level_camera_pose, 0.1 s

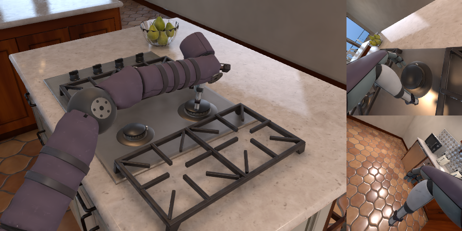R 159 408 9, 0 100 0, 98 0 -21, 114, tips 15 -24 137, 21 109 141, 4 109 141, -13 110 136, -28 111 118. L 70 568 963, -7 100 3, -13 2 -99, 99, tips 15 15 140, 24 -99 141, 6 -99 140, -9 -32 70, -22 -32 63. Camera 635, -1 55 83, 100 2 0
R540602252500600500598500479114t500500500i500500500m500500500r500500500l500500500 L518642491493600503487502401099t500500500i500500500m500500500r500500500l500500500

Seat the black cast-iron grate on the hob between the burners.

L517640482494600503473502404078t500489499i500511499m500512500
